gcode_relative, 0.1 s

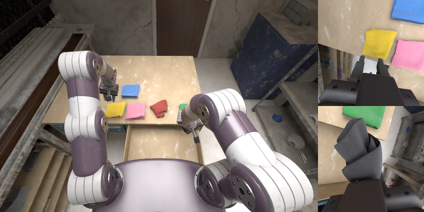R 353 -210 930, 17 -43 -88, 37 -80 47, 16. L 530 301 990, 6 26 -96, 1 -96 -26, 35. Base. Head 0 55. Camera 15 0 1649, 57 0 -82, 0 -100 0

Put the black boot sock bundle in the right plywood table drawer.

T1 G91 G1 X-5.3 Y0.7 Z-6.5 A-0.7 B-0.2 C-3.3 S9.4
T2 G91 G1 X0.1 Y0.3 Z-0.2
